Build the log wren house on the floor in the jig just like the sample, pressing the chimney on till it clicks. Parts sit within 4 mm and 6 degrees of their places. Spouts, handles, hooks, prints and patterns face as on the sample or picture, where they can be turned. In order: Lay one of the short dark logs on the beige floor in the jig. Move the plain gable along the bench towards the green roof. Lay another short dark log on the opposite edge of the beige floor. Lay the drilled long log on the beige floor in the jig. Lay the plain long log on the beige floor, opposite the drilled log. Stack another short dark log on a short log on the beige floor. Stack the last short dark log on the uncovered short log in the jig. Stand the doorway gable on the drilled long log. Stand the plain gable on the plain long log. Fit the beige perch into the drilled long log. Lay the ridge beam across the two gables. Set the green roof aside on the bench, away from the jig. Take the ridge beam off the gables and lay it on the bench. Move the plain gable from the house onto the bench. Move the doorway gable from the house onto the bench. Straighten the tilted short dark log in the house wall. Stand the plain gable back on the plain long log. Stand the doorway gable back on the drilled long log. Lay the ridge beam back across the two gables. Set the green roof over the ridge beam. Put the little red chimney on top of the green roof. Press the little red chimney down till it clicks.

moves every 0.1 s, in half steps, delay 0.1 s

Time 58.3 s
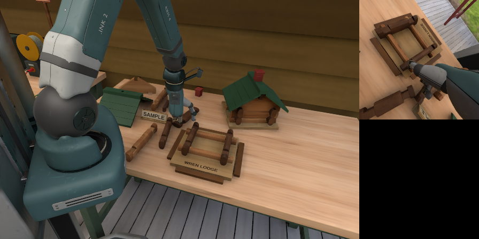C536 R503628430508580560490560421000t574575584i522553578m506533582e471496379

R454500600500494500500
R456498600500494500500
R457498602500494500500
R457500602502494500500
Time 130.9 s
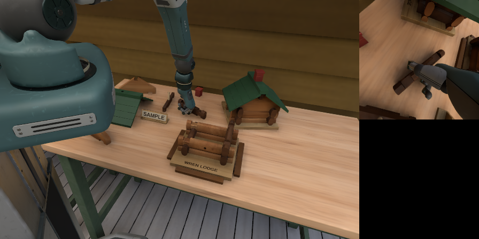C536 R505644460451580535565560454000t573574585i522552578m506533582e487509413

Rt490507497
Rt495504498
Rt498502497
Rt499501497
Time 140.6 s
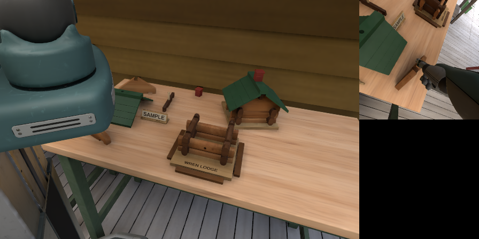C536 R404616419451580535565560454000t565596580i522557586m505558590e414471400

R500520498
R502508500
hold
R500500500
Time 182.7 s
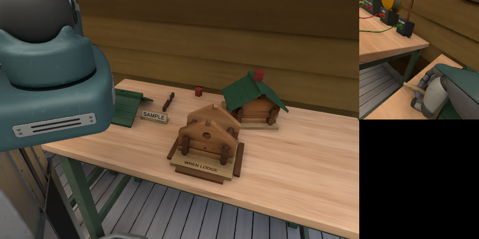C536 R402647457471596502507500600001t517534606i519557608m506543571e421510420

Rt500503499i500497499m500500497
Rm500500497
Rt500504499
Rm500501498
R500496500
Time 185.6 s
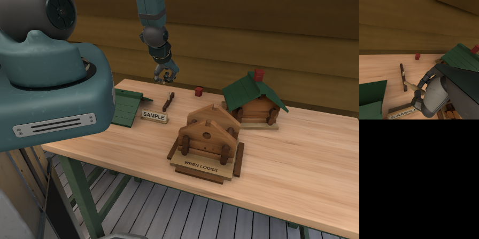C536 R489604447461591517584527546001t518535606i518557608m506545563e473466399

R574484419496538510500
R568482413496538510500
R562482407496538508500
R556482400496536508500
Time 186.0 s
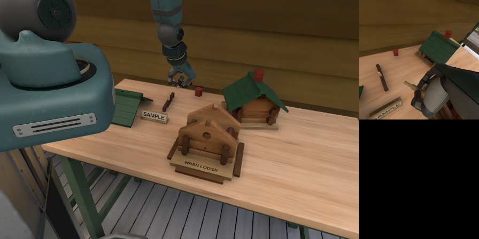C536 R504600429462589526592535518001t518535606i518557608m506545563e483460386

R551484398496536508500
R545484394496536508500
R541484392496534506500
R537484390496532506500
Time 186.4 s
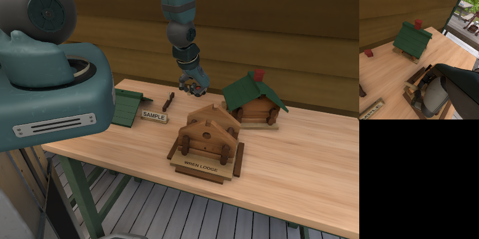C536 R513597408465587534591540493001t518535606i518557608m506545563e487455374

R531488387494532506500
R527496387494532506500
R525508389496530506500
R521526395496526504500
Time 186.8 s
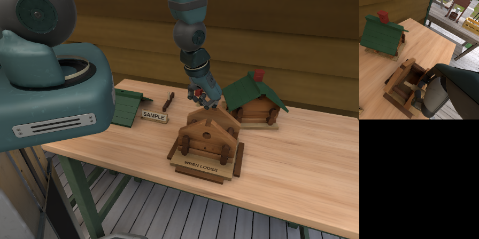C536 R519596386469587539585543471001t518535606i518557608m506545563e491453362

R516544411496522504500
R511564432496516504500
R506580458498508502500
R505588478
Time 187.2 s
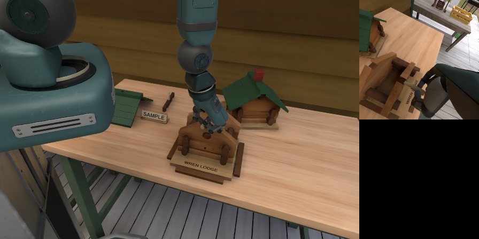C536 R521605373472587540580545460001t518535606i518557608m506545563e500458358

R502592490
R502592494
R500588496
R500572496500502500500
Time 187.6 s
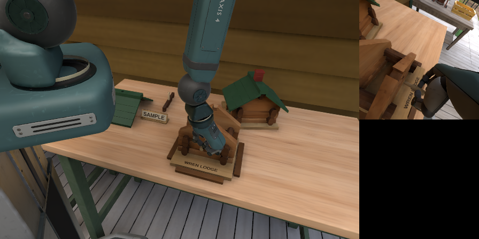C536 R521624372472587540580544460001t518536606i518557608m506545563e515476361

R500550498
R500530498t499505497
Rt499503498i501495497
Rt499502499i501496498
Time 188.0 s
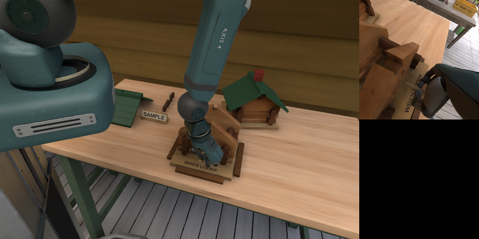C536 R521634372472587540580545459001t517535606i518557608m506545563e522489363

Rm500499501
hold
Rm500499502
hold
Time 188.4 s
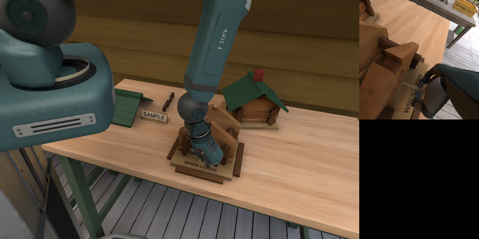C536 R521634372472587540580544459001t517535606i519557608m507544564e522489362

hold
R502500502498496500500
R504500506498490502500
R506500508496488504500
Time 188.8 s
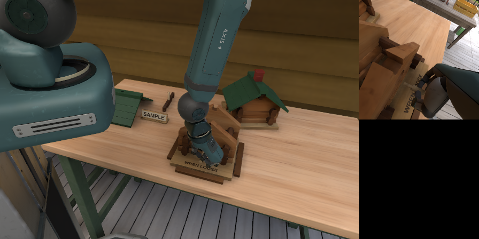C536 R521634372470587539581544462001t517535606i519557608m506544565e521489363

R506498506496490504500
R504498504
R502500504500498500500
R502500506
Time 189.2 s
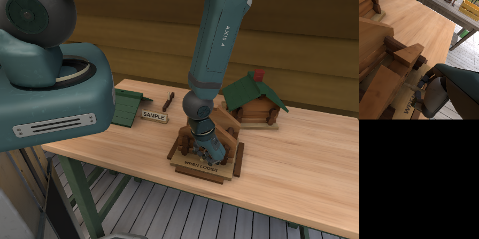C536 R522634373467587536582545465001t517535606i519557608m506544565e521488363

R502500508
R502500508
R502500508
hold
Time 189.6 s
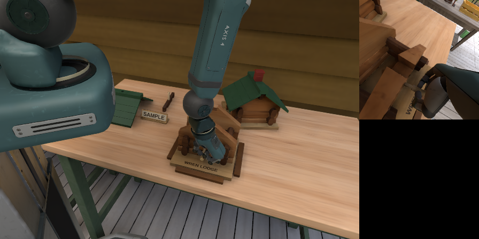C536 R522634374467587536582545465001t516535606i519557608m506544565e520488365

Rt502504499
Rt502503499
R500500500
hold
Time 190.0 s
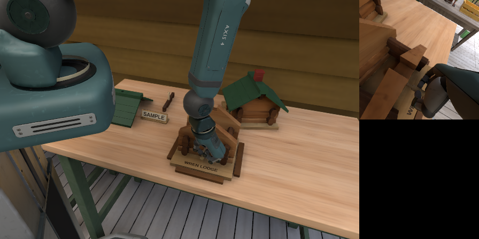C536 R523634375467587536582545465001t517535606i519557608m506544565e520488365

R500500500500500500500
hold
R502500502
R502500504
R504500508
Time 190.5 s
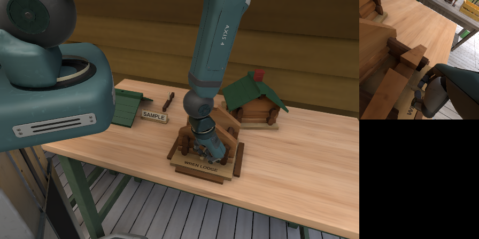C536 R523634375467587536582545465001t517535606i519557608m506544565e520488365

R503500512
R505502512
R505502512500500500500
R506500510
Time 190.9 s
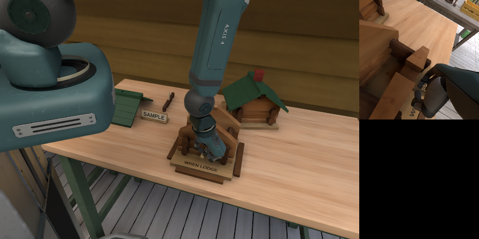C536 R523634377467587537582546465001t517535606i519557608m506544565e520488367

R504500508
R502500504500500500500
hold
hold
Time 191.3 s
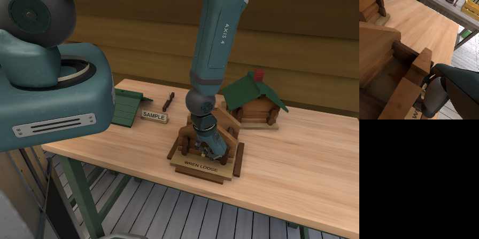C536 R524634379467587537582546466001t517535606i519557608m506544565e519488367

Rt500502499i500498499
Rt499500500i500499500
Rt500498500i500502500
Rt501496501i500505500
Rt501494500i499508500m500500502
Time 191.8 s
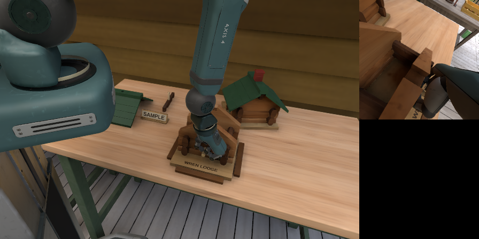C536 R524634379467587537582546466002t516534607i519557608m506544565e519488367

Rt501496500i499506500m500499505
Rt500499500m500500506
Rt500501500m500500506
hold
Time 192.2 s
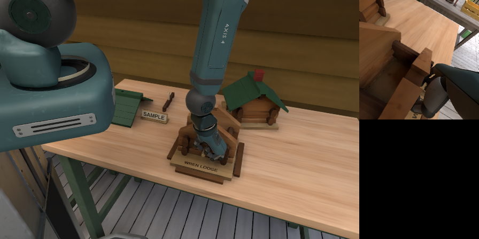C536 R524634379467587537582546466010t517529607i518565608m506543571e519488367

Ri500499500
Rm500500501
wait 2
R498500494
R495500488
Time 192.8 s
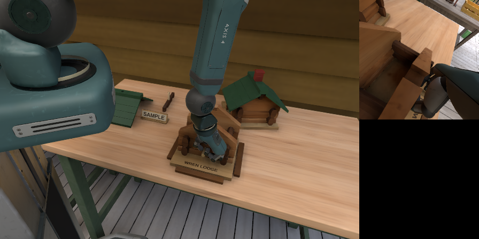C536 R524634379467587537582546466009t517530607i518564608m506543574e519488367

R491500478
R491500474498500500500
R491500476
R493500482
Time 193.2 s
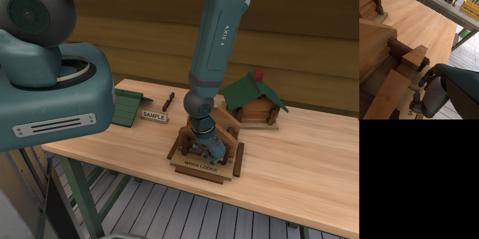C536 R523634375467587536582545465009t517530607i518564608m506543574e520488365

R496500490
hold
hold
hold
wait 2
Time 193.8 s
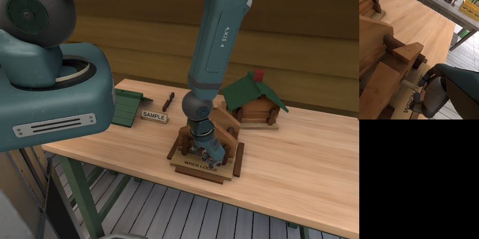C536 R522634372467587535582545465009t517530607i518564608m506543574e521488363

hold
R494496502
R486494503
R482492505
R482494505
R490496504
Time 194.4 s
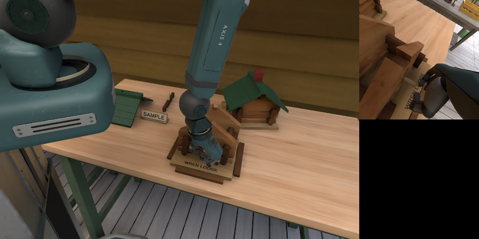C536 R519633373467587536582545465009t517530607i518564608m506543574e520487364

R496498502
hold
hold
R500500502
R502500504
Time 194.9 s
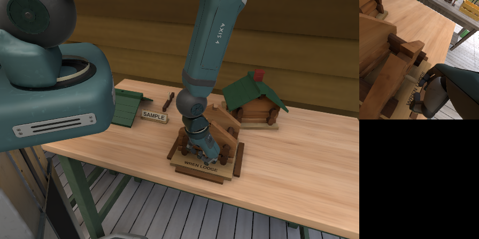C536 R518633374467587536582546465009t517530607i518564608m506543574e520487365

R502500506
R504500508500500500500
R504500508
hold
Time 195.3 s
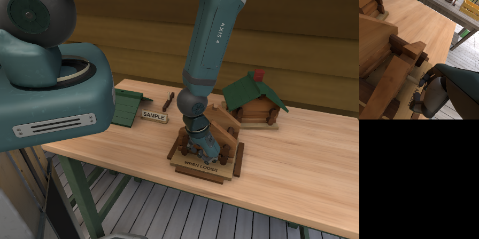C536 R518633375467587536582546465009t517530607i518564608m506543574e520487366

hold
R500500502
hold
Ri500500499
R500500500
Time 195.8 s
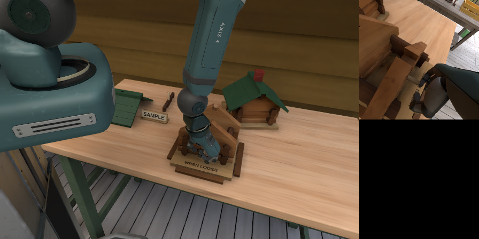C536 R518633375467587536582546465009t517530607i518564608m507543574e519487366

R500500496
R498500492
R496500490
R494500490
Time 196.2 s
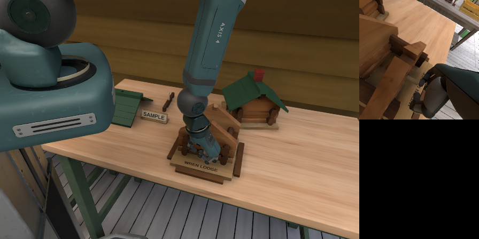C536 R518633374467587536582546465009t517530607i518564607m507543574e520487366

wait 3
Ri500500501
hold
hold
R500486500
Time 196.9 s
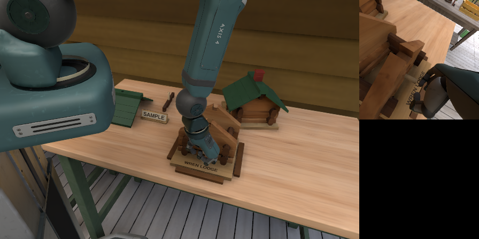C536 R518633373467587536582546465009t517530607i518564608m507543574e520487365

R500470500
R500446500
R500428500
R500418500
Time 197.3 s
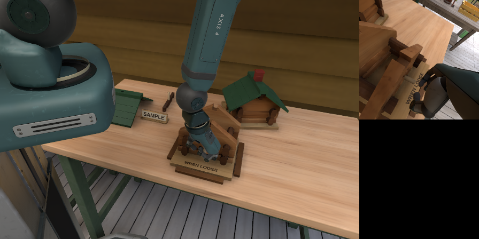C536 R518625373467587536582545465009t517530607i518564608m507543574e515476363

R500422500500500500500
R500438500
R498458502
R500480502
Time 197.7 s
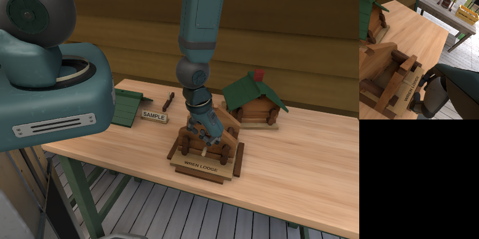C536 R518611373467587536582545465009t517530607i518564608m507543574e507465360

R500494502
hold
hold
Rt501500500
Rt512506502i500505503m499500505
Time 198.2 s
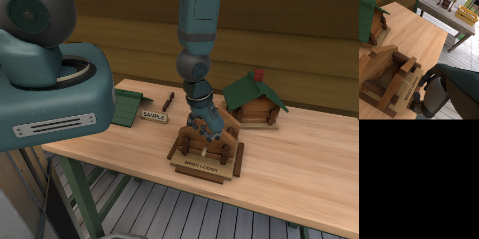C536 R518609373467587536582545465009t517530607i518564608m507543574e504462359

Rt535522500i499535510m498511532
Rt545540489i501560502m496554551
Rt534552475i506565485m498597528
Rt507553467i509542479m500595492
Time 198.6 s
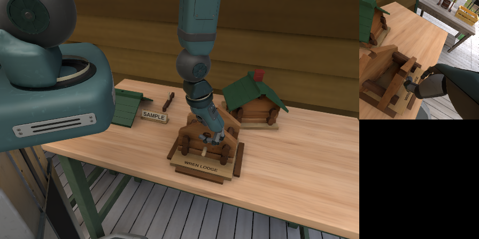C536 R518609373467587536582545465021t560558604i517613616m503575622e504462359

Rt490539473i508519486
Rt487520486i504504496m501515489
Rt493505498i501491506m500497503
Rt500499502i498470514m500478513
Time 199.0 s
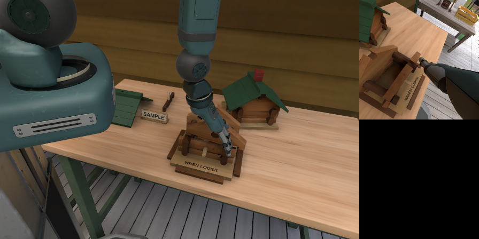C536 R518609373467587536582545465028t560602573i526641599m504650606e504462359

Rt503495505i497452509m501455512
Rt504495505i498456500m501446501
Rt504495503i499473495m500460492
Rm500481492
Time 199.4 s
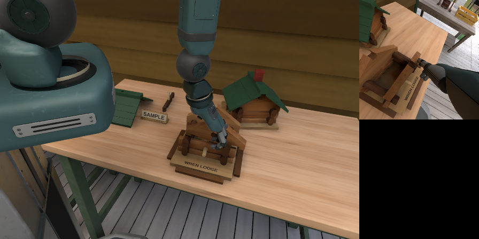C536 R518609373467587536582545465000t562598579i523588609m505595617e504462359

Rt500500499i500495497
Rt501499501
Rt501499501i500490493m500490495
Ri500493495m500493495
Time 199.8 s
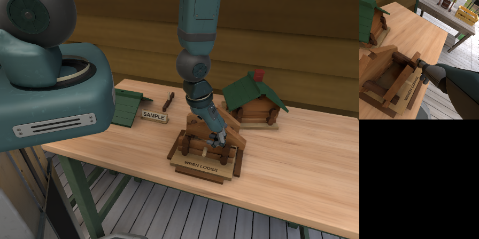C536 R518609373467587536582545465000t564596579i523580605m505584611e504462359

Ri500493496m500493496
Ri500494496m500493496
Ri499493496m500492495
Ri500498500m500498500
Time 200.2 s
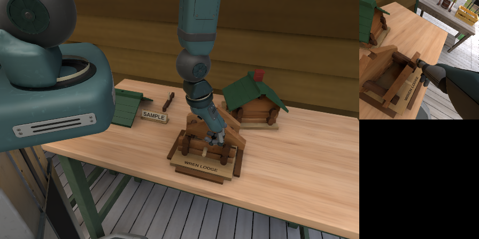C536 R518609373467587536582545465000t564596580i523569597m505571603e504462359

hold
hold
hold
Rt509491505m499491503
Rt515482508m500490500
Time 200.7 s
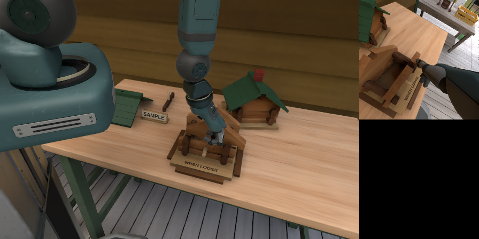C536 R518609373467587536582545465000t565596580i523569599m505572605e504462359

Rt517479507m500488492
Rt518477503m501488491
Rt515480500m501489490
Rt510483500m500491490
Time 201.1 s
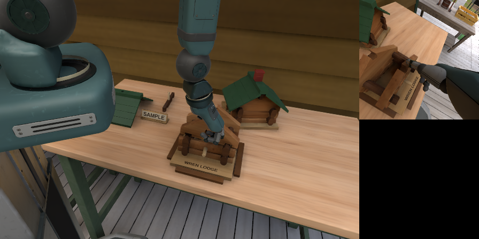C536 R518609373467587536582545465000t588567587i523569599m505554597e504462359

Rt507485500m500492489
Rt507484499m500493489
Rt508483498m500494489
Rt507482497m500496489
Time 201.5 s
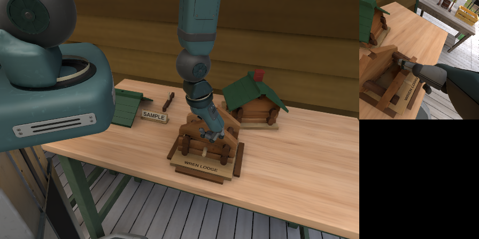C536 R518609373467587536582545465000t596551587i523569599m505545584e504462359

Rt507481496m500497489
Rt506481495m500498489
R500498500t505481495m500499489
R502486504m500499492
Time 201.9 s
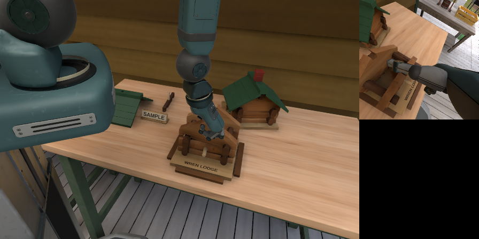C536 R518609373467587536582545465013t605527582i523569599m505541570e504462359

R501470512m500499496
R503444526502498502500
R504424542502498504500
R507424562502496506500t500499499
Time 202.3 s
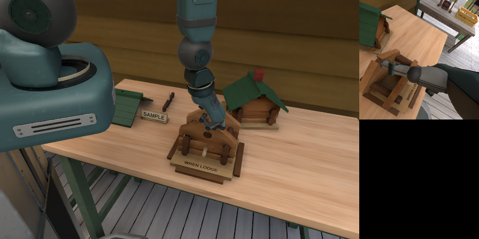C536 R519598378466587536582547466022t607518579i523569599m505540564e494454359

R508440580502496506500
R506464600502496508500
R503484614502494508500
R497494620500494510500
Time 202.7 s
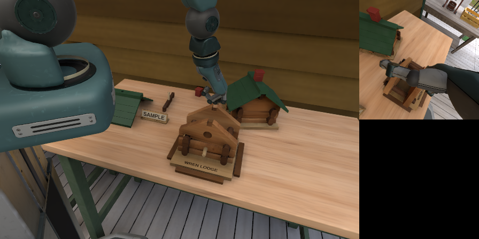C536 R520589397460584536580551469023t607517578i523569599m505540564e486450365

R493498620500494508500
R487506618500494508500
R481516617498494508500
R475528613498494508500
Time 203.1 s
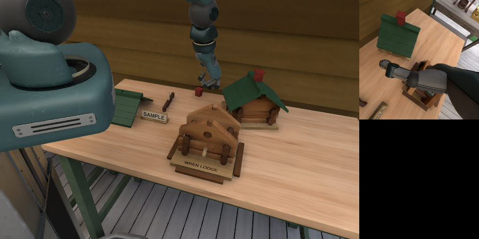C536 R518590418454582533578555472023t607517578i523569599m505540564e485454374

R471538609498494506500
R467542605498496504500
R463544602498496504500
R458544600496496504500
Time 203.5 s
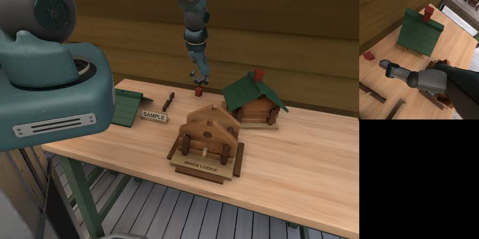C536 R512597440449581529577558473023t607517578i523569599m505540564e485464388

R454544600496494504500
R450544598496494504500
R446544594496496504500
R442544590496496504500
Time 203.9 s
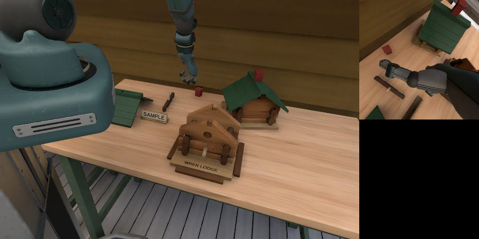C536 R500608463445580523576560474023t607517578i523569599m505540564e481480406

R442546584496496502500
R453552566496496502500
R466556545
R483548521
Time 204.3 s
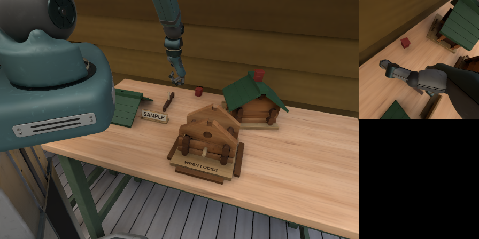C536 R491617476443580519576560474023t607517578i523569599m505540564e476491413

R494536508
R500520500
hold
R502500498500500500500
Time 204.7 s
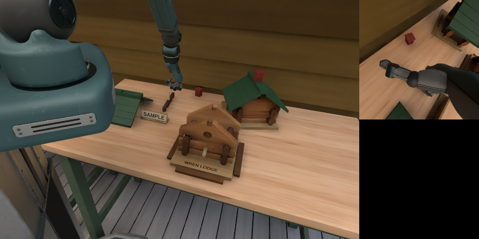C536 R490624478443580520576560474023t607517578i523569599m505540564e475499417

hold
hold
R500500500
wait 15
Rt484494520
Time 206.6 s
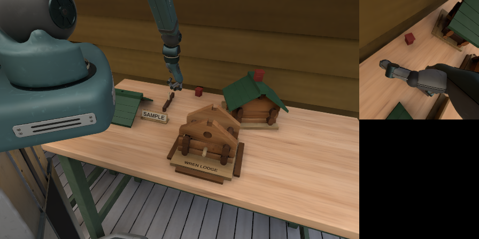C536 R490624478443580519576560474023t607517578i523569599m505540564e475499417

Rt482504522
Rt476524523
Rt476525517
Rt476517514
